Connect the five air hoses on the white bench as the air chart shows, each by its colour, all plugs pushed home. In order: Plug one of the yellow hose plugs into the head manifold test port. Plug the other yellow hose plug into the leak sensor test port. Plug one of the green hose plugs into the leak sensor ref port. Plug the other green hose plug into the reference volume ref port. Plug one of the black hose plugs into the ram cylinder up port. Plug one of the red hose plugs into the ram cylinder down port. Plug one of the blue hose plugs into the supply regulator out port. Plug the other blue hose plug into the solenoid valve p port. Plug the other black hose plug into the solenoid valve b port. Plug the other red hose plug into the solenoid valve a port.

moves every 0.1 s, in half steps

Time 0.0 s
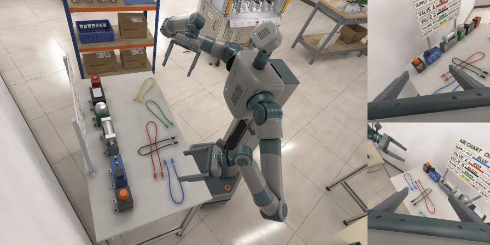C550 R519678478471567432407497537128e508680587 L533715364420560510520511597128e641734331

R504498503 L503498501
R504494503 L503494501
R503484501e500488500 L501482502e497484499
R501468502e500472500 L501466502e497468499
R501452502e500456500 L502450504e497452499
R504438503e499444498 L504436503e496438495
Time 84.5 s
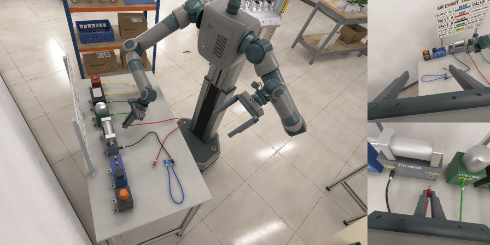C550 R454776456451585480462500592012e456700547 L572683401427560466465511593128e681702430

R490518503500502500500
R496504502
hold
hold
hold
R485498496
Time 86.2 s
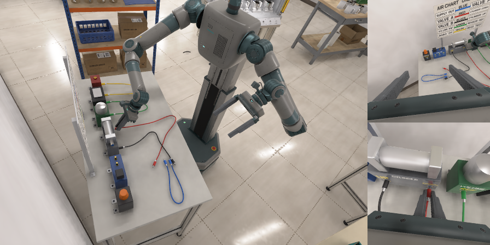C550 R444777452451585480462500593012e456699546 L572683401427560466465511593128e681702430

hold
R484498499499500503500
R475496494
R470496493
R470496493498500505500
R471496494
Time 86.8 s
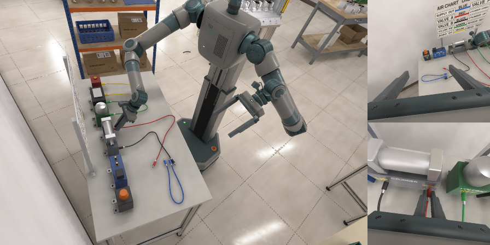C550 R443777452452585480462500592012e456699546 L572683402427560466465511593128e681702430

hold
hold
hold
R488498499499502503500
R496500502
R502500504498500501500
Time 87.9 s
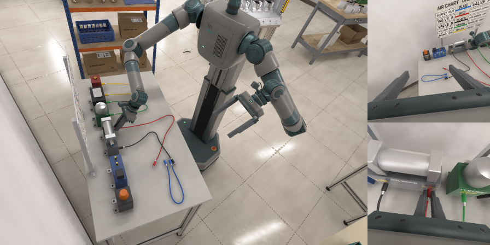C550 R442777451451585479462501592012e456699546 L572684401427560466465511593128e681702430

hold
hold
R502498504500500500500
hold
hold
hold
R501498502
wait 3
R500498504500500500517
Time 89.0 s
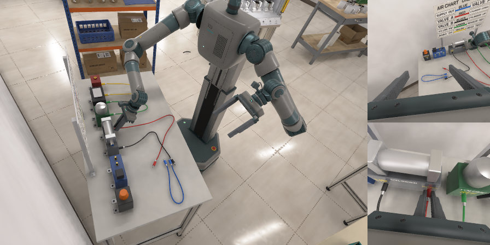C550 R442777451451584479462501592015e456699546 L572683401427560466465511593128e681702430

hold
hold
hold
R504494503
R512476507
R523454515502500499500
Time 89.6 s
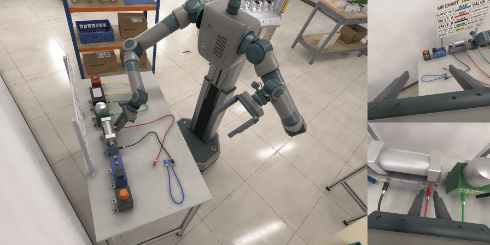C550 R443775452451584479462500592029e456699546 L572684401427560466465511593128e681702430

R533428535501496497500
R537418558501492497500
R529430591499488498500
R518452618502486499500
R508474639502484499500e452478628
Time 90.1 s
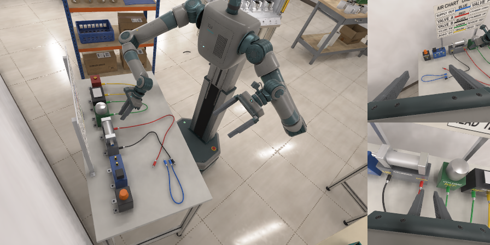C550 R449763467453585476456501590029e449695558 L572683401427560466465510593128e681702430

R502486646502482499500e457476639
R499494648501480497500e465472646
R499496648501480497500e474470651
R499496648501478497500e482464654
R501496648504478498500
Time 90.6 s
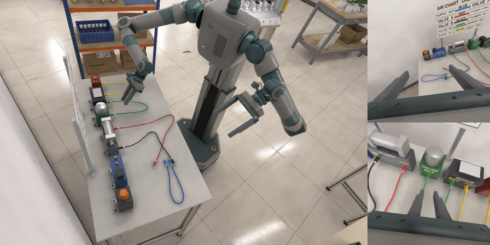C550 R448761495457585470444501583029e441689588 L572683401427560466465510593128e681702430

R501494648504478498500
R501494647502478499500
R501494647501478497500
R501496647501478497500
R500494645501478497500
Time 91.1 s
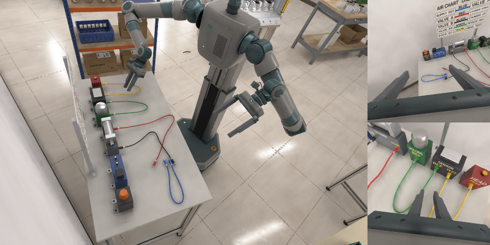C550 R448761525463586465431500573029e443679621 L572683401427560466465511593128e681702430

R500494645502478499500
R500494645502478499500
R502494646502478499500
R501494647501478497500
R502492644501480497500
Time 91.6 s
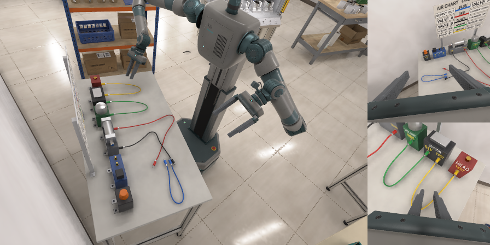C550 R448760554470587461421500561029e455662651 L572683402427560466465511593128e681702430

R500492645502482499500
R501494642502482499500
R500494636502484499500e579412579
R501494624502488499500e570422561
R501494602500492500500e558440545
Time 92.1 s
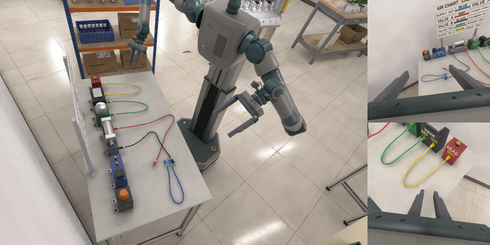C550 R447759581475587458415500552029e470643669 L572683402427560466465511593128e681702430

R502496577
R501498548
hold
hold
hold
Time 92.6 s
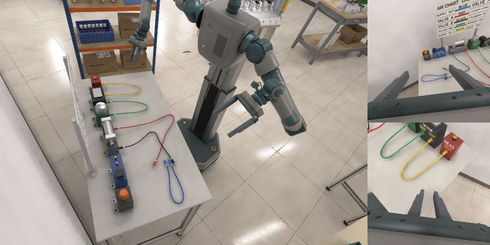C550 R447759589475587458414500551029e476637673 L572683401427560466465511593128e681702430

hold
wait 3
R504498498
hold
hold
hold
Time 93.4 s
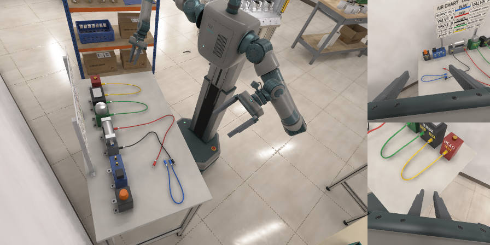C550 R447759588475587458414500551029e476637673 L572683402427560466465511593128e681702430

hold
B501503498
B504510493
B507520487
B510530480
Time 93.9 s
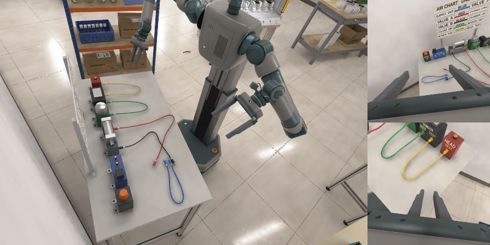C550 R449759588475587458415501553029e480638671 L570683399427560467467511594128e680702424

B514539474
B517546469
B520552465
B522557462
B523560459
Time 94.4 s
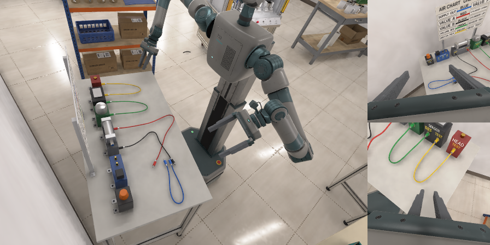C550 R467759578469587462423500564029e505638659 L560683374423560478480511597128e674702389

B523562458
B523562458
B523560459
B522556462
B519551465
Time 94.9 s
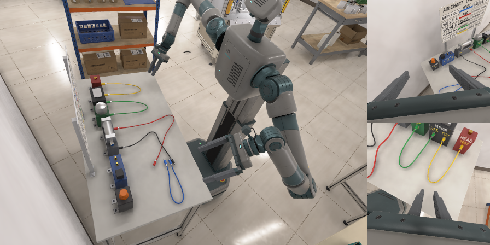C550 R485758564463587468434500575029e535638638 L545684348420560490496510599128e659702345

B516545469
B514537474
B511528481
B507519487
B503509494
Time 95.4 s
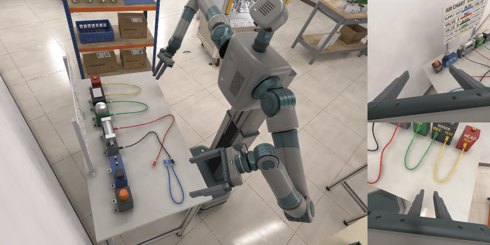C550 R492758557461587471440500580029e551637625 L536684336420560497504510599128e648702322

hold
hold
hold
hold
hold
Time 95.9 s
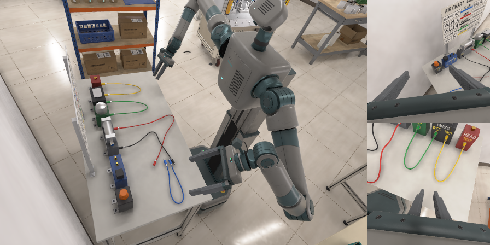C550 R492759558461587471440500580029e551637625 L536683338420560496503511599128e648702321

hold
hold
hold
hold
hold
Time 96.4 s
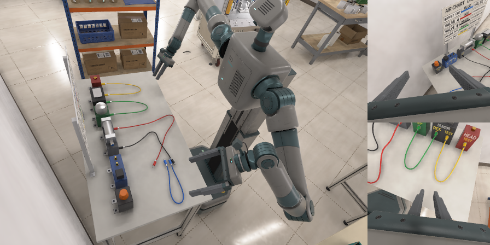C550 R492759557461587471440500580029e551637625 L536683337420560496503511599128e648702321

hold
hold
L497520504500504496460
L490544512498510492460
L480580523498520483460
L472608534497528479460
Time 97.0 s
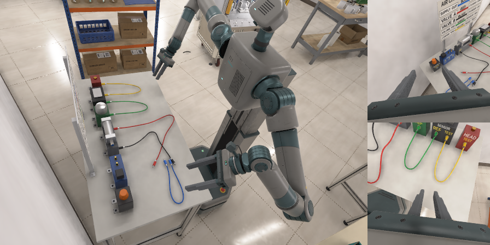C550 R492759557461587471440500580029e551638625 L533692339423564501511511599068e648703322

L471624545497534475460
L471632554497538475477
L474630564495542476500
L478628573496544478500
L481624580497544479500
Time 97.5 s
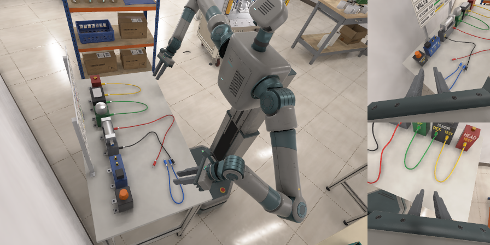C550 R492759557461587471440500580029e551638625 L527715350437575516536510593030e642706323

L484620586497546479500
L489616590496546482500e443546525
L492610593497548484500e441548529
L497604597497548486500e442548533
L501598598496548487500e441546534
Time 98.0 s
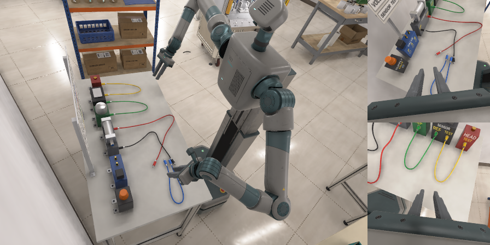C550 R492759557461587471440500580029e551637625 L524741370457584534567505574030e631715327

L504592598497548488500
L506588599497548488500
L511582599497550490500
L513580594497548490500
L507582583497536495500
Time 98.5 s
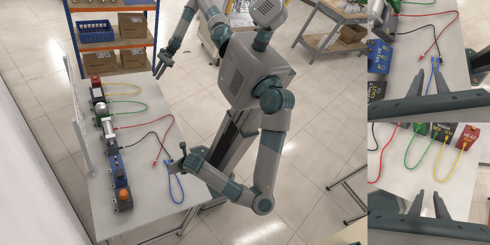C550 R492759557461587471440500580029e551637625 L525757388474587542587501550030e620723334

L499584570498522496500
L493576555
L493562539
L495538522
hold
